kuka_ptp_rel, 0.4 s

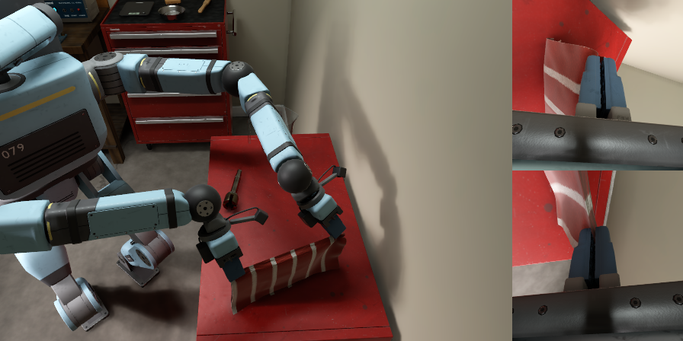R joints 99 -7 -104 54 -105 71 -4, 775 103 144, 54 -6 -84, 79 -33 52, 2. L joints 95 33 -99 64 62 -60 -65, 877 344 148, 64 20 -74, 75 -35 56, 2. Torso joints 256. Camera 1067 -150 826, -48 53 -70, 74 67 0

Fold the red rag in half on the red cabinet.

R: PTP_REL {A1 -4.45, A2 0.52, A3 4.75, A4 0.48, A5 8.77, A6 3.06, A7 -1.81}
R: GRIP(0.0)
L: PTP_REL {A1 -0.31, A2 2.12, A3 -2.70, A4 3.85, A5 4.09, A6 -8.15, A7 -4.12}
L: GRIP(0.0)
